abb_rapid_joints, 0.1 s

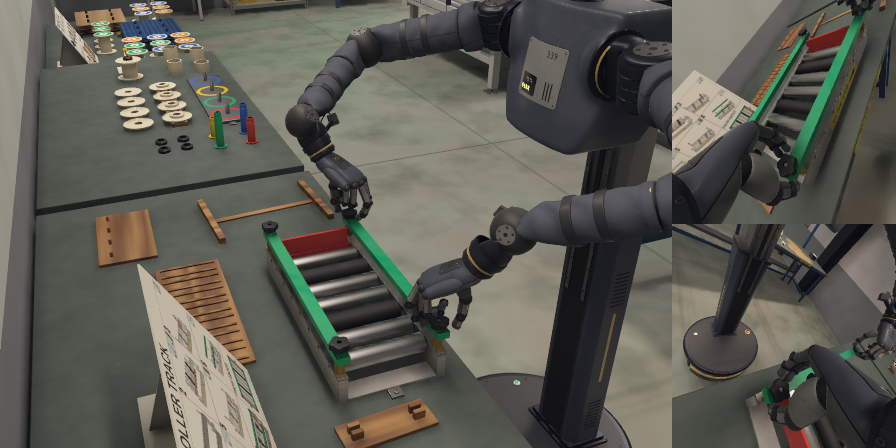R joints 72 42 -92 86 116 -75 -96, 460 -165 116, 0 0 -100, -65 76 0, 40, tips 15 19 124, 24 74 126, 6 74 126, -10 40 66, -21 39 60. L joints 79 72 -109 117 55 -30 26, 459 260 114, 0 0 -100, -81 58 0, 40, tips 15 -19 125, 24 -74 125, 6 -74 125, -10 -41 65, -21 -39 60. Torso joints 827. Base. Camera 942 1092 830, -29 -82 -49, -94 35 -2
T_ROB_R: MoveAbsJ [71.9,42.2,-92.1,85.6,115.6,-75.3,-95.7], vmax, fine, tool0;
T_ROB_R: g_MoveTo 40.2;
T_ROB_R: Set_thumb [15.4,18.9,124.2];
T_ROB_R: Set_index [24.0,74.0,125.7];
T_ROB_R: Set_middle [6.0,74.3,125.6];
T_ROB_R: Set_ring [-10.0,40.0,66.1];
T_ROB_R: Set_little [-21.0,38.7,59.9];
T_ROB_L: MoveAbsJ [78.6,71.6,-109.5,116.6,55.0,-30.2,26.1], vmax, fine, tool0;
T_ROB_L: g_MoveTo 40.3;
T_ROB_L: Set_thumb [14.7,-18.9,124.8];
T_ROB_L: Set_index [23.8,-74.3,125.0];
T_ROB_L: Set_middle [6.3,-74.1,125.2];
T_ROB_L: Set_ring [-10.0,-40.7,65.4];
T_ROB_L: Set_little [-21.0,-39.0,59.9];
Set_torso [826.6];
Set_base [0.0,0.0,0.0];

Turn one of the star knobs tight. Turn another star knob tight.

T_ROB_R: MoveAbsJ [72.8,38.3,-92.9,81.7,115.4,-82.3,-104.4], vmax, fine, tool0;
T_ROB_R: g_MoveTo 40.1;
T_ROB_R: Set_thumb [15.9,18.8,124.3];
T_ROB_R: Set_index [24.0,74.4,125.7];
T_ROB_R: Set_middle [6.0,74.2,125.6];
T_ROB_R: Set_ring [-10.1,40.2,65.9];
T_ROB_R: Set_little [-20.7,38.6,59.9];
T_ROB_L: MoveAbsJ [63.2,71.2,-93.3,121.3,36.1,-43.9,53.8], vmax, fine, tool0;
T_ROB_L: g_MoveTo 40.7;
T_ROB_L: Set_thumb [15.1,-18.2,124.8];
T_ROB_L: Set_middle [6.3,-73.9,125.1];
T_ROB_L: Set_ring [-10.0,-40.6,65.3];
T_ROB_L: Set_little [-20.7,-39.1,60.0];
Set_base [0.1,0.0,0.0];
